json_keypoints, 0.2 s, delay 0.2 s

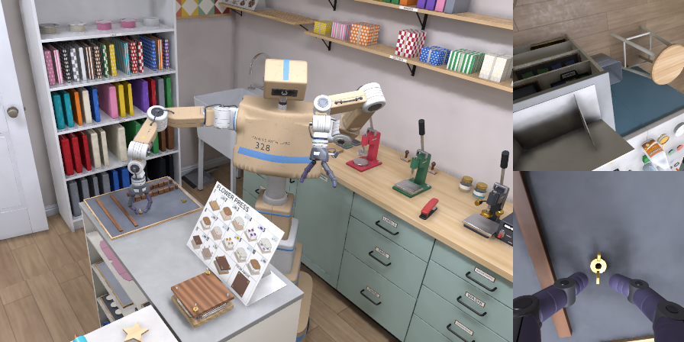R 343 -566 890, 0 0 -100, -59 81 0, 19, tips 0 -18 147, 0 18 147. L 419 205 1193, 42 7 -91, 68 63 37, 126, tips 0 101 127, 0 -100 130. Base. Camera 1895 225 2031, -87 -15 -48, -20 98 5
{"right": {"points": [343.5, -566.2, 1009.7, 354.7, -582.1, 889.7, 331.4, -550.3, 889.8], "thumb": [0.0, -18.1, 146.6], "index": [0.0, 17.9, 146.7]}, "left": {"points": [369.6, 196.1, 1301.6, 469.4, 251.1, 1219.4, 369.5, 158.8, 1166.1], "thumb": [0.0, 101.1, 127.0], "index": [0.0, -99.9, 130.2]}, "base": [0.0, 0.0, 0.000]}

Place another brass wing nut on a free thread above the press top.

{"right": {"points": [343.7, -566.4, 1006.4, 355.3, -582.2, 886.4, 332.2, -550.7, 886.4], "index": [0.0, 17.5, 146.6]}, "left": {"points": [369.9, 196.2, 1301.3, 469.6, 251.3, 1219.0, 369.6, 158.9, 1165.9], "thumb": [0.0, 100.6, 126.4], "index": [0.0, -101.9, 128.8]}}
